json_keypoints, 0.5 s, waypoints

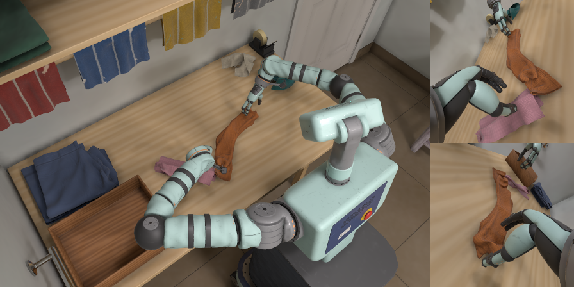R 580 -170 849, 0 0 -100, -10 100 0, 71, tips 13 -3 105, 18 81 105, 4 81 105. L 445 171 906, 0 0 -100, -74 67 0, 37, tips 13 -14 104, 18 -64 105, 3 -64 105. Base. Camera -114 575 2052, 44 -35 -83, -60 -80 2
{"right": {"points": [580.1, -170.5, 968.8, 584.5, -215.6, 848.7, 575.5, -125.0, 848.9], "thumb": [13.0, -2.6, 104.7], "index": [17.8, 81.2, 105.3], "middle": [3.6, 81.1, 105.5]}, "left": {"points": [444.5, 170.8, 1026.5, 423.5, 189.8, 906.4, 465.7, 151.9, 906.5], "thumb": [13.1, -14.3, 104.5], "index": [17.5, -63.6, 105.3], "middle": [3.3, -63.7, 105.1]}, "base": [0.0, 0.0, 0.000]}

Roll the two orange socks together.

{"right": {"points": [579.4, -166.9, 936.4, 584.1, -213.0, 816.7, 575.1, -122.3, 816.2], "index": [17.7, 81.4, 105.2], "middle": [3.7, 81.3, 105.4]}, "left": {"points": [444.5, 170.6, 1026.4, 423.5, 189.7, 906.4, 465.7, 151.8, 906.4], "thumb": [13.2, -14.3, 104.5], "index": [17.5, -63.7, 105.3], "middle": [3.1, -63.9, 104.8]}}
